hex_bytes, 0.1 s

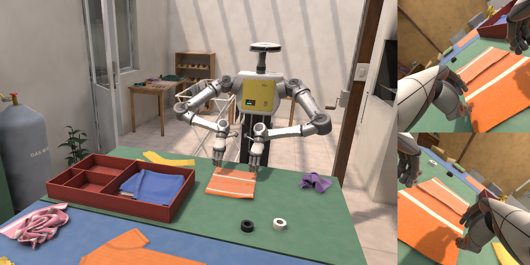R 139 731 1488, -4 99 -14, -28 -15 -95, 32, tips 15 26 134, 25 75 135, 6 75 135, -11 75 131. L 322 731 1433, -4 99 -14, 29 14 95, 32, tips 15 -27 134, 25 -75 135, 6 -75 135, -11 -75 131. Base. Camera 1595, 1 34 94, 100 -2 0

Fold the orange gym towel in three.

8007908198367FE801AE68008008008008008008008008008008008008018728187C480B800B13800800800800800800800800800800800800800800800
